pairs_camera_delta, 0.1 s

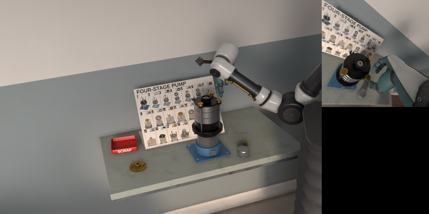R 252 -65 1417, 9 90 42, 3 -43 90, 31, tips 15 23 124, 23 70 125, 6 70 125, -10 40 66, -21 39 59. Base. Camera 880, -9 -90 -43

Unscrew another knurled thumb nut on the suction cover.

position x=-4 y=+4 z=+1 rotation rx=+0.1 ry=+0.5 rz=+0.5 grip=+1 thumb thumb_x=+0 thumb_y=+0 thumb_z=+0 little little_x=+0 little_y=+0 little_z=-1 | base forward=+0 left=+0 turn_left=+0.0
